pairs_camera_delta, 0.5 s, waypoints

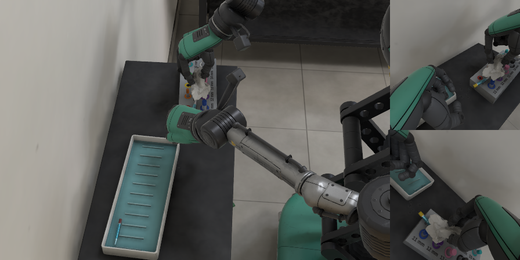R -1 -119 1245, -1 66 75, -100 6 -6, 8, tips 11 30 125, 24 53 126, 5 51 128, -10 43 56, -22 42 51. L 0 -6 1153, 20 24 95, 91 32 -27, 10, tips 18 -29 106, 18 -65 108, 7 -43 74, -10 -40 66, -22 -39 59. Base. Camera 960, 0 -66 -75

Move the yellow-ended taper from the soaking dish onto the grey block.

R: position x=+0 y=+0 z=+0 grip=-8 thumb thumb_x=+5 thumb_y=+20 thumb_z=-5 index index_x=-3 index_y=-8 index_z=-3 middle middle_x=+0 middle_y=-12 middle_z=-6 ring ring_x=+0 ring_y=+0 ring_z=+0 little little_x=+1 little_y=+0 little_z=+1 | L: position x=+3 y=+19 z=-2 rotation rx=+15.7 ry=-20.8 rz=-26.8 grip=+1 thumb thumb_x=+0 thumb_y=+1 thumb_z=+0 index index_x=+0 index_y=+1 index_z=+0 middle middle_x=+0 middle_y=+0 middle_z=+0 ring ring_x=+0 ring_y=+0 ring_z=+0 little little_x=+1 little_y=+0 little_z=-1 | base forward=+0 left=+0 turn_left=+0.0
